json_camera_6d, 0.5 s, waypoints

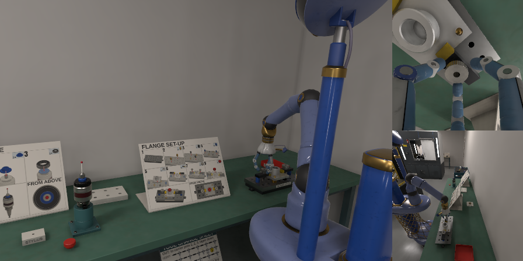R 359 203 1540, -5 97 23, -65 15 -75, 45, tips 0 -30 147, 26 15 147, -26 15 147. Base. Camera 641, 5 -97 -23
{"arm": {"position": [0.359, 0.203, 1.540], "rotation": [0.762, 0.190, -0.619, -0.646, 0.145, -0.750], "gripper": 0.045, "thumb": [0.000, -0.030, 0.147], "index": [0.026, 0.015, 0.147], "middle": [-0.026, 0.015, 0.147]}, "base": [0.000, 0.000, 0.000]}

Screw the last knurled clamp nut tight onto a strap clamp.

{"arm": {"position": [0.360, 0.203, 1.540], "rotation": [0.788, 0.188, -0.586, -0.613, 0.156, -0.774], "gripper": 0.034, "thumb": [0.000, -0.024, 0.147], "index": [0.021, 0.012, 0.147], "middle": [-0.021, 0.012, 0.147]}, "base": [0.000, 0.000, 0.000]}
